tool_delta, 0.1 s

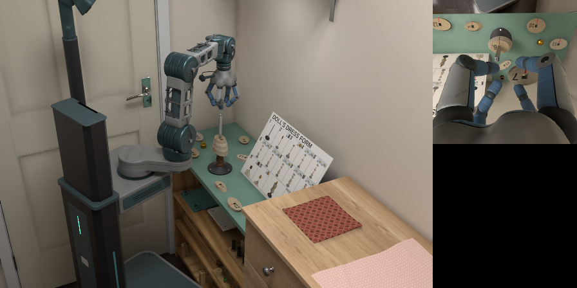R 33 993 2039, 0 100 1, 33 -1 94, 48, tips 0 -27 153, 40 0 158, 0 40 157, -21 0 151. Base. Camera 1300, 0 50 86, 100 0 0

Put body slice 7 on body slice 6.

R481458504501500500485t500500500i480500493m500480493r500500500 B500500500
